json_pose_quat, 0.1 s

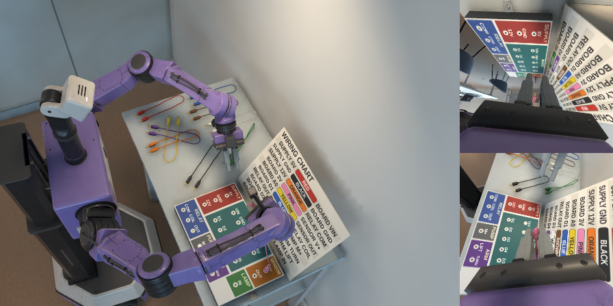R 537 -305 218, 0 64 -77, 86 39 32, 15. L 526 -138 204, 1 -62 -79, 100 -4 4, 19. Base. Camera 206 -811 1454, 22 49 -84, 95 -32 6
{"right": {"position": [0.537, -0.305, 0.218], "rotation": [0.172, -0.467, -0.816, -0.295], "gripper": 0.015}, "left": {"position": [0.526, -0.138, 0.204], "rotation": [0.240, 0.685, 0.651, -0.222], "gripper": 0.019}, "base": [0.000, 0.000, 0.000]}

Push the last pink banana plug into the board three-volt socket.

{"right": {"position": [0.529, -0.331, 0.193], "rotation": [0.060, -0.340, -0.925, -0.161], "gripper": 0.000}, "left": {"position": [0.502, -0.053, 0.199], "rotation": [0.185, 0.725, 0.642, -0.165]}}
